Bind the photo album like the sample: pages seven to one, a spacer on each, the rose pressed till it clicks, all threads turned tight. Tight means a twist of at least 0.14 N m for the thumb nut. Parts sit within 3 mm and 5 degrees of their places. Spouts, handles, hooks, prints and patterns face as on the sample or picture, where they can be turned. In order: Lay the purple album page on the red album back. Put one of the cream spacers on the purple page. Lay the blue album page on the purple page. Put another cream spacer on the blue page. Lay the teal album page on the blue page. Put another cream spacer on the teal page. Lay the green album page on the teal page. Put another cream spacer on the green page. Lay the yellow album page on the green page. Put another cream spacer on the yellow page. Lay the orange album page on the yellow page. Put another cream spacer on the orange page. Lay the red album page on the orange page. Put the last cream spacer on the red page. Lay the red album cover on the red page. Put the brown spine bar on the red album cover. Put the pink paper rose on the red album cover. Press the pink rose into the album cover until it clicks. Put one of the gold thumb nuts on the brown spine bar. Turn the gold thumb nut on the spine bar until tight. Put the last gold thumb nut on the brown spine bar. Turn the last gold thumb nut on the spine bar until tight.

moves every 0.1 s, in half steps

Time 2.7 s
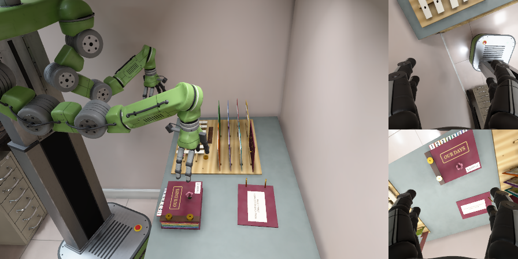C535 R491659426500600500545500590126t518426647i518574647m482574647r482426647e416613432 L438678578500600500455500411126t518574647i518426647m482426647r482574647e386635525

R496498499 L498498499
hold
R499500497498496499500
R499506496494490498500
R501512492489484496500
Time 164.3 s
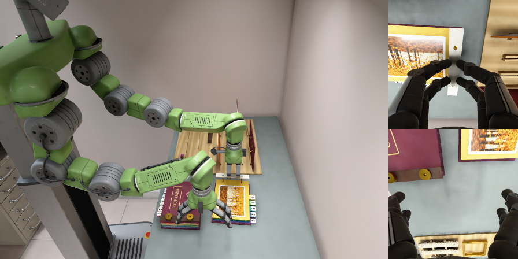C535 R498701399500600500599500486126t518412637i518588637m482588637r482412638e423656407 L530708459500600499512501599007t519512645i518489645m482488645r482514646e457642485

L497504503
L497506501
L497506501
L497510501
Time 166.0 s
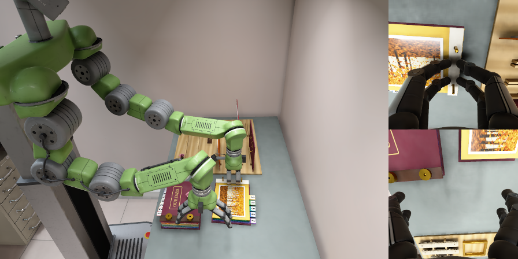C535 R498701399500600500599500486126t518412637i518588637m482588637r482412638e423656407 L530717460500600500511500599007t518512645i518489645m482488645r482514646e457644485

hold
Lt500498499i500505498m500504498r500494498
Lt500503500i500499499m500499499r500499499
Lt500508502i500492501m500493501r500505501
Lt500509502i500489502m500490502r500508501
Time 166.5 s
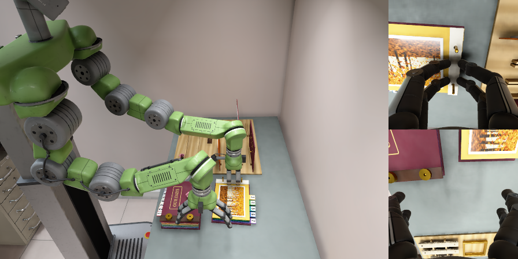C535 R498701399500600500599500486126t518412637i518588637m482588637r482412638e423656407 L530717459500600500511500599014t518517646i518486645m482485645r482515646e457645485

Li500490502m500491502
Lt500503500
Li500498500m500498500r500502500
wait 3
L497496503
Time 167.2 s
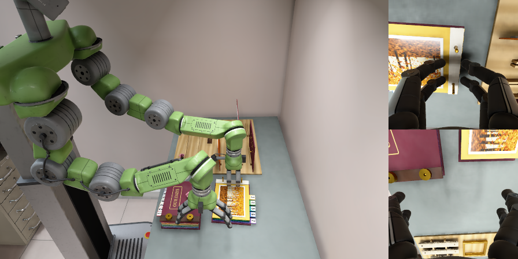C535 R498701399500600500599500486126t518412637i518588637m482588637r482412638e423656407 L530717459500600500511500599026t519521647i518479647m482478647r482522647e457645485

L497488503
R501498509 L497476503500502500500
R507498517 L496462505500506500500
R514498531 L495448513500514500500
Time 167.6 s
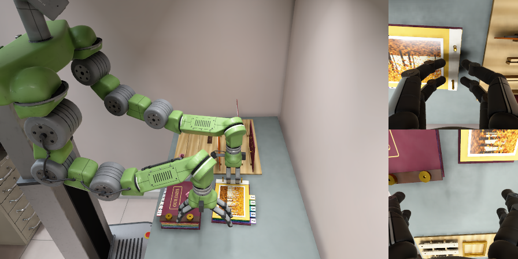C535 R498701401500600500599500486126t518412637i518588637m482588637r482412638e424656407 L530712460500600500513500599026t518521647i518479647m482478647r482522647e457644486

R523498549 L491434524500522500500
R531498567e534500517 L489422532500532500500
R539498580 L484418539502542501500
R545498588 L484418545502548501500
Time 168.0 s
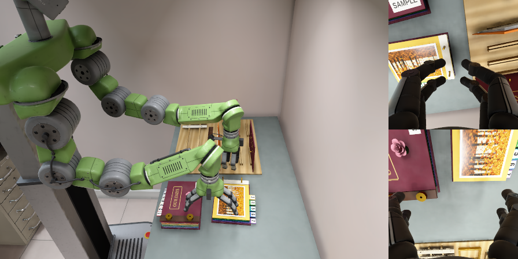C535 R506701414499600500599501486126t518412637i518588637m482588637r482412638e431655411 L528696466501600500536500593026t518521647i518479647m482478647r482522647e454640489

R544498590 L482420549499548502500
R546498591 L480426555501550503500
R545498588 L477440564502550501500
R545496588 L474458573502550501500
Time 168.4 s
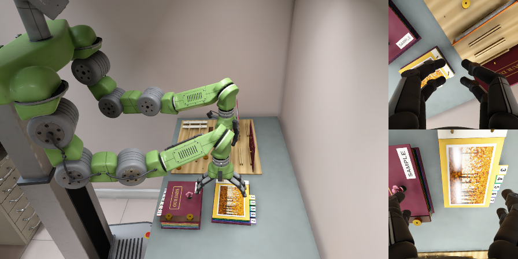C535 R516701434499600499599501486126t518412637i518588637m482588637r482412638e442651418 L524680478501600500567500574026t519521647i518479647m482478647r482522647e449633495

R544496590 L470474583501550503500
R542498583e530486523 L470486589501550503500e471478539
R536498570 L469494593501550503500e471486539
R527498554 L467498592502550501500e472498537
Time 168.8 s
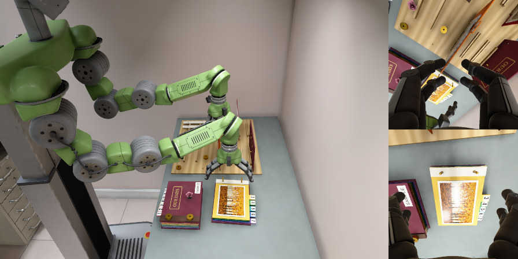C535 R525701452499600500599501486126t518412637i518588637m482588637r482412638e453645427 L518677497500600500590500544026t519521647i518479647m482478647r482522647e442630504

R519498536e518488515 L467498592502550501500e476512536
R508498518e511488510 L470498589502548501500e484514533
R502496507e505494504 L476498585502546501500
Re504498501 L485500571502540501500e499502527
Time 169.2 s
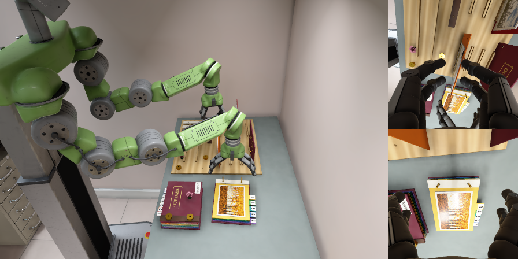C535 R528701457499600500599500486126t518412637i518588637m482588637r482412638e456643430 L512676517501600500600499509026t518521647i518479647m482478647r482522647e437632511

L494506553501530503500
L504504536502520501500
L510506519500512500500
L509502505
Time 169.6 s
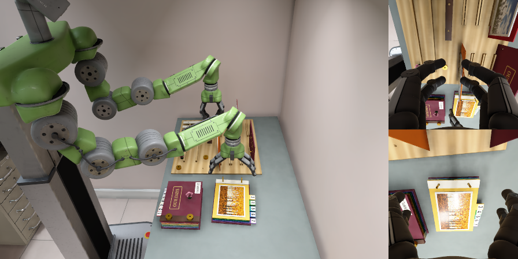C535 R528701457500600500599500486126t518412637i518588637m482588637r482412638e456643430 L513678526500600500600500492026t518521647i518479647m482478647r482522647e438632514

hold
hold
hold
hold
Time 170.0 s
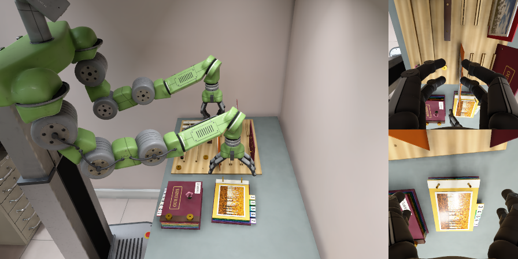C535 R528701457500600500599500486126t518412637i518588637m482588637r482412638e456643430 L513678526500600500600500491026t518521647i518479647m482478647r482522647e439632515

R499500497 L499500497
R499500496 L499500496
L498498495
R497498497
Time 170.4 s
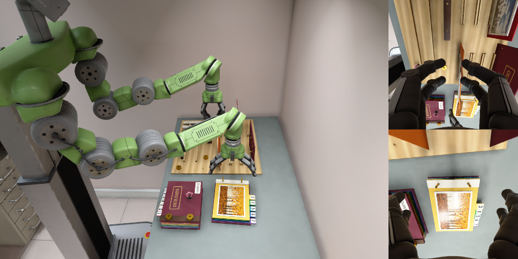C535 R529701457500600500599500486126t518412637i518588637m482588637r482412638e456643430 L514678526500600500600500491026t519521647i518479647m482478647r482522647e439632514

hold
hold
L505502498t500497500i500503500m500503500r500497500
L513506498t500495500i500505500m500505500r500495500
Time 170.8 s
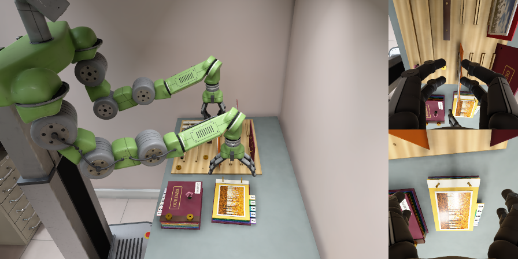C535 R528701457500600500599500486126t518412637i518588637m482588637r482412638e456643430 L515678525500600500600500492024t519520646i518480647m482479647r482521647e439632514

L518512496i500505500m500505500
L520520497t500496500i500504500m500505500r500495500
L517530495t500496499i500506498m500506498r500494498
L511536498t500499500i500502500m500502500r500498500
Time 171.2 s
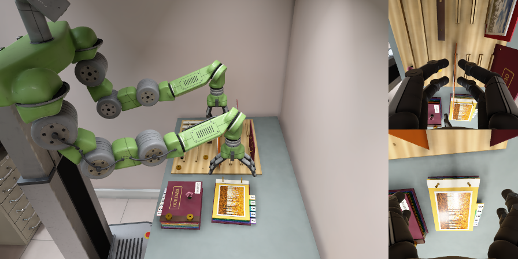C535 R529701457500600500599500486126t518412637i518588637m482588637r482412638e456643430 L519684525499600500600501491013t519515646i518486646m482486646r482514646e443634514

L505536498t500497499i500505498m500505498r500495498
L500534500t500501501i500499501m500499501r500501501
L496526499
L496516499
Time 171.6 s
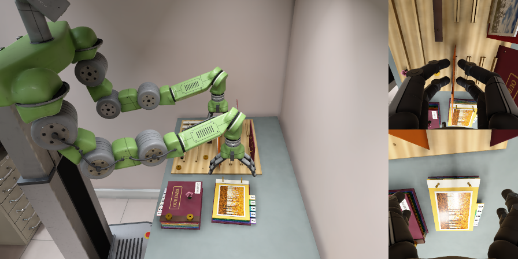C535 R528701457500600500599500486126t518412637i518588637m482588637r482412638e456643430 L519691525500600500600500491013t519515647i518486647m482486646r482514646e444638514

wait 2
L498498499
hold
R498498499501500498500 Lt500496500i500503500m500503500r500498500
R497494497502498494500 Lt500494500i500505500m500505500r500495500
R496488494505494491500 Li500505500m500505500
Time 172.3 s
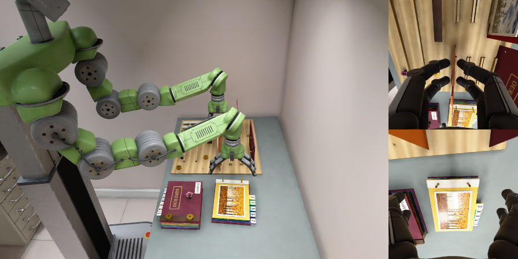C535 R529701457501600500599499487126t518412637i518588637m482588637r482412638e455644430 L520692525500600500600500491009t519512647i518487647m482487647r482513647e443639514

R497480490510490484500 Lt500494500i500506500m500505500r500495500
R497474486512486479500 Lt500494500i500506500m500505500r500495500
R495468483514482473500 Li500506500m500505500r500495500
R496464482518478468500 Lt500498499i500502499m500503500r500497500
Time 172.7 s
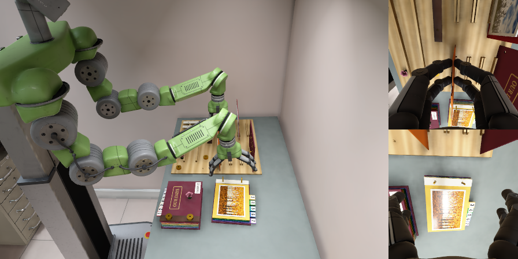C535 R529696454516598510599484496126t518412637i518588637m482588637r482412638e446651424 L520692525500600500600500491000t519507648i518492648m482492647r482508647e443639514

R496462482519476464500 L498492499t500494497i500509496m500508496r500493497
R497460480519476464500 L499484497t500488493i500516491m500515491r500486492
R499460480518476466500 L499466497t500485492i500521488m500520488r500481489
R499462480518476466500 L498450499i500520489m500519490r500482490
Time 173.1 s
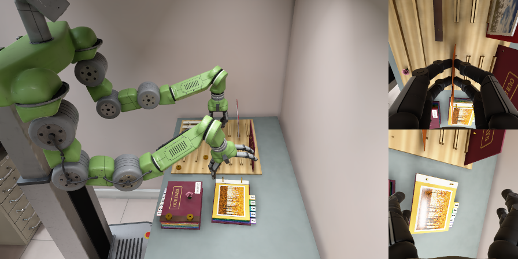C535 R529687451538588528590458510126t518412637i518588637m482588637r482412638e434659417 L520688525500600500600500491000t519506646i518493646m482493646r482506646e444637514

R496462482521476465500 L497432501r500483491
R496464482521476465500 L500416500
R499468480519476464500 L503404499
R499474480519476464500 L507400498
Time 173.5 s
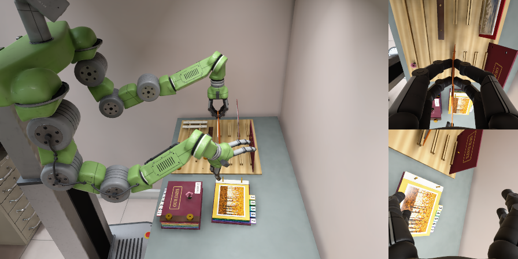C535 R529678447552570549573434517126t518412637i518588637m482588637r482412638e425665411 L520671525500600500600500491000t519506646i518493646m482494646r482506646e445627515

R499478480519476464500e485512488 L514406497500496500500e529444502
R500480483518476466500e489504490 L518416492500494500500e532452499
R500484483521476465500e493504491 L516432478500488500500e528456493
R499484480522476463500 L513452464499482502500
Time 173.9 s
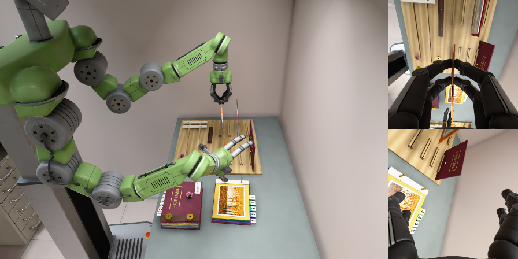C535 R530673444557547568550415517126t518412637i518588637m482588637r482412638e420668407 L524653523500600500600500497000t519506646i518493646m482494646r482506646e451615514

R499484480519478464500 L509474446499474502500
R500484481519476464500 L507488434500468500500
R500484483519476464500 L502494429500466500500
R500484483518476466500 L501498426497464501500
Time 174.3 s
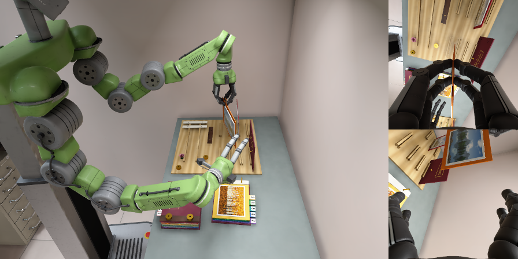C535 R530669440553521582522403510126t518412637i518588637m482588637r482412638e422670404 L526649509499600500598501519000t519506646i518493646m482494646r482506646e454613508

R501484485517480470500 L497500427497464501500
R500486487514484473500 L494500428497464501500
R498490493509488480500 L490498426497464501500
R498492495506492489500 L488496426499466502500
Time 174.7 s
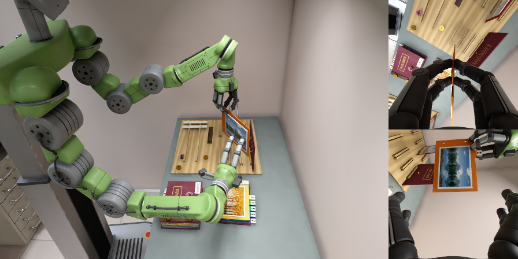C535 R530666438544502590502400501126t518412637i518588637m482588637r482412638e427671401 L525649493499600498589502546000t519506646i518493646m482494646r482506646e454614501

R498494499504496495500 L486498427499466502500
R497498501 L483498428497464501500
Re507514498 L481498429497464501500
L481498429498464499500
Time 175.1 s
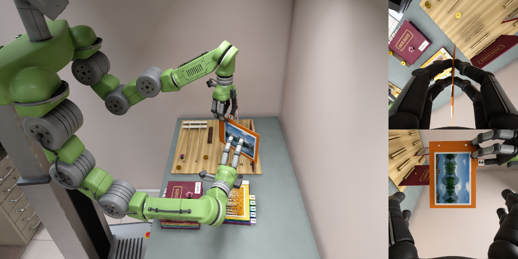C535 R530666437543499590500400499126t518412637i518588637m482588637r482412638e428671401 L522649476498600498574503568000t519506646i518493646m482494646r482506646e453613494

L480498431497464501500
L479498433497464501500
L479498435497468501500
L476498436497472501500
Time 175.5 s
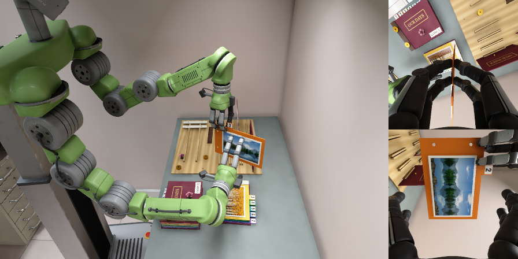C535 R530666437543500590500400500126t518412637i518588637m482588637r482412638e428671401 L518649461498600496553504585000t519506646i518493646m482494646r482506646e451614487

L477498439500478500500
L477498445500486500500
L478498454498492499500
L479498463
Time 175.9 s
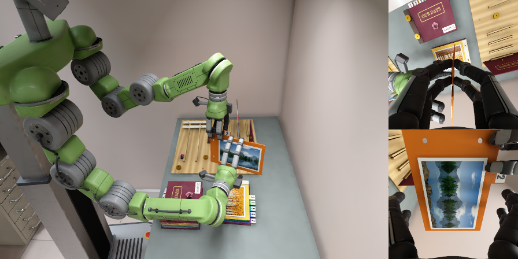C535 R530666437543500590500400500126t518412637i518588637m482588637r482412638e428671401 L514649448498600496542504590000t519506646i518493646m482494646r482506646e450615481

L485498478
L490498488
L493498495
hold
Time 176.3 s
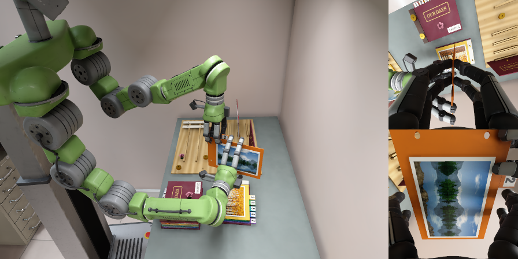C535 R530666437543500590500400500126t518412637i518588637m482588637r482412638e429671401 L512649444498600496542505591000t519506646i518493646m482494646r482506646e449615480

hold
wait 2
R497498503 L497498503
R498498506 L498498506
R498498506
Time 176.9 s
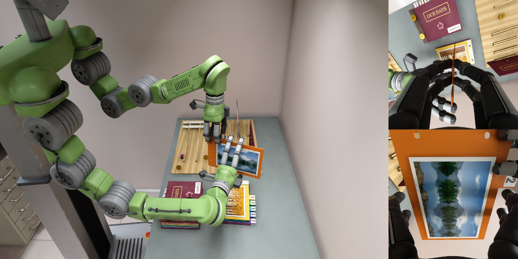C535 R530666438543500590500400500126t518412637i518588637m482588637r482412638e428671401 L512649445498600496542505590000t519506646i518493646m482494646r482506646e449615480

hold
L497498503
hold
R496498501499500502500t500505504i500495504m500495504r500506504
R495500502501498504500t500510507i500490507m500490507r500511507
